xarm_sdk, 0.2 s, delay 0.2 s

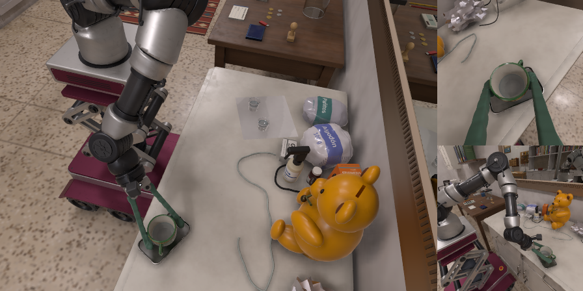R 402 -477 38, 55 -41 -73, -62 -79 -2, 72. Camera 564 -685 741, -11 58 -80, 97 24 4
arm.set_servo_cartesian([401.7, -476.5, 37.7, -178.6, -43.5, -39.1])
arm.set_gripper_position(642)

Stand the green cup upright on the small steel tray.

arm.set_servo_cartesian([401.2, -476.8, 36.7, -177.7, -43.7, -39.7])
arm.set_gripper_position(847)
